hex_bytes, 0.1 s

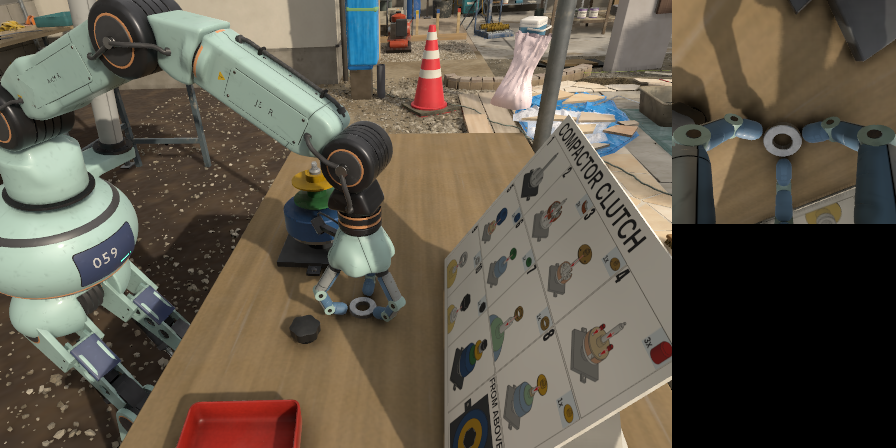R 13 476 523, 0 100 0, 97 0 24, 47, tips 0 -34 133, 26 15 131, -26 15 132. Base. Camera 480, -3 52 85, 100 6 0

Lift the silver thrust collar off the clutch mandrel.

8007FA73C7FE80081CA878008207FB800800800800800800800800800
